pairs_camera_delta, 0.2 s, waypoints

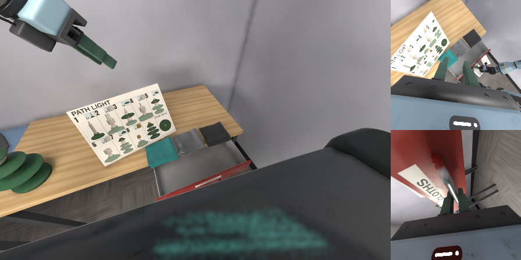R 78 319 691, -82 -20 53, 13 85 51, 12. L -206 -158 291, 28 18 94, 87 38 -32, 35. Base. Head -17 49. Camera 1433, 0 -66 -75

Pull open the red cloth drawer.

R: position x=+8 y=+10 z=-7 rotation rx=-0.2 ry=+0.2 rz=-0.7 grip=-12 | L: position x=+1 y=+0 z=-1 rotation rx=+0.1 ry=-0.1 rz=+0.0 | base forward=+0 left=+0 turn_left=+0.0 | head pan=+0.1 tilt=-0.1
